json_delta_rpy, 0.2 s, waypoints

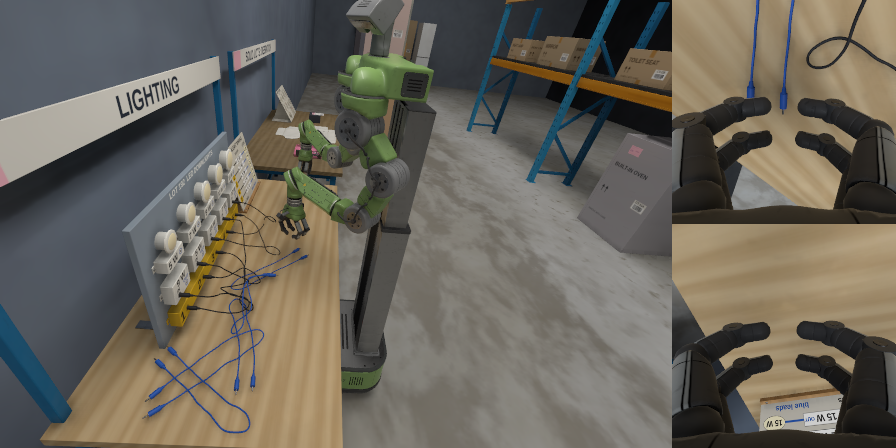R 269 -489 917, 0 1 -100, 18 98 1, 22, tips 18 -19 131, 18 19 131, -18 19 131, -18 -20 131. L 274 38 879, 0 1 -100, 77 -63 0, 22, tips 18 19 131, 18 -19 131, -18 -19 131, -18 20 130. Base. Camera 180 1117 1636, -6 -84 -54, -100 1 10

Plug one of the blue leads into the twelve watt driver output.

{"right": {"position": {"x": 3.0, "y": 5.2, "z": 1.9}, "rotation": {"roll": -0.3, "pitch": 0.1, "yaw": 0.0}, "thumb": {"thumb_x": 0.0, "thumb_y": -0.3, "thumb_z": -0.2}, "index": {"index_x": 0.0, "index_y": 0.2, "index_z": 0.0}, "middle": {"middle_x": 0.0, "middle_y": 0.6, "middle_z": -0.1}, "ring": {"ring_x": 0.0, "ring_y": 0.1, "ring_z": 0.2}}, "left": {"position": {"x": 2.8, "y": 5.0, "z": -1.2}, "rotation": {"roll": -0.6, "pitch": 0.2, "yaw": 0.5}, "thumb": {"thumb_x": 0.0, "thumb_y": 0.2, "thumb_z": 0.6}, "index": {"index_x": 0.0, "index_y": 0.1, "index_z": 0.1}, "middle": {"middle_x": 0.0, "middle_y": -0.7, "middle_z": 0.5}, "ring": {"ring_x": 0.0, "ring_y": 1.4, "ring_z": 0.4}}}
